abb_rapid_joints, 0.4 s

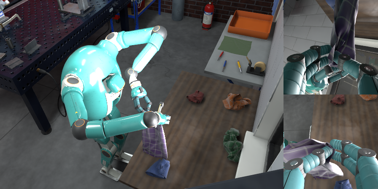R joints 85 68 -67 86 133 -67 30, 513 -142 1079, 0 71 -71, 100 0 1, 0, tips 0 -6 142, 12 7 145, -12 6 145. L joints 115 35 -94 125 -147 58 -150, 414 -140 1076, 63 -58 -52, 51 81 -28, 0, tips 0 9 144, 12 -6 146, -12 -8 146. Torso joints 486. Base. Camera 806 -933 2078, -33 63 -70, 91 42 -4
T_ROB_R: MoveAbsJ [84.5,67.6,-66.6,85.7,132.7,-67.4,29.5], vmax, fine, tool0;
T_ROB_R: g_MoveTo 0.0;
T_ROB_R: Set_thumb [0.0,-5.5,142.0];
T_ROB_R: Set_index [11.5,6.6,144.8];
T_ROB_R: Set_middle [-11.5,6.1,144.6];
T_ROB_L: MoveAbsJ [115.2,35.0,-93.7,124.6,-146.6,58.1,-150.2], vmax, fine, tool0;
T_ROB_L: g_MoveTo 0.0;
T_ROB_L: Set_thumb [0.0,8.7,143.6];
T_ROB_L: Set_index [11.5,-6.4,145.7];
T_ROB_L: Set_middle [-11.5,-8.0,145.8];
Set_torso [486.0];
Set_base [0.0,0.0,0.0];

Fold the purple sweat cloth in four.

T_ROB_R: MoveAbsJ [82.9,64.1,-67.8,88.0,129.3,-61.9,32.1], vmax, fine, tool0;
T_ROB_R: Set_thumb [0.0,10.4,133.0];
T_ROB_R: Set_index [11.5,-6.5,138.5];
T_ROB_R: Set_middle [-11.5,-7.9,137.5];
T_ROB_L: MoveAbsJ [110.6,39.7,-96.1,128.9,-151.3,56.3,-149.8], vmax, fine, tool0;
T_ROB_L: Set_thumb [0.0,-10.6,133.3];
T_ROB_L: Set_index [11.5,9.9,137.6];
T_ROB_L: Set_middle [-11.5,8.5,137.7];
